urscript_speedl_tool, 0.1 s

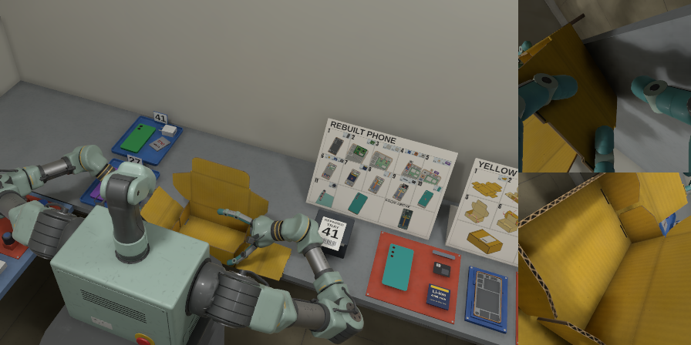R -8 1278 1014, -83 47 30, 7 -44 90, 142, tips 0 -91 141, 77 44 142, -78 46 141. L -284 1286 1112, 75 61 -27, -57 79 20, 52, tips 0 34 147, 29 -17 147, -30 -17 147. Base. Camera 2151, 4 71 71, 100 -6 0

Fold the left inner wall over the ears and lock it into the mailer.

speedl(in_tool([0.000, 0.000, 0.000, 0.00, 0.00, 0.00]), a=5) # right
rq_move(0) # right
set_thumb([0.000, 0.000, 0.000]) # right
set_index([0.000, 0.000, 0.000]) # right
set_middle([0.000, 0.000, 0.000]) # right
speedl(in_tool([-0.011, -0.068, 0.026, 0.16, 0.02, 0.05]), a=5) # left
rq_move(152) # left
set_thumb([0.000, 0.020, 0.000]) # left
set_index([0.015, -0.009, 0.000]) # left
set_middle([-0.015, -0.009, 0.000]) # left
set_base([0.000, 0.000, 0.00])
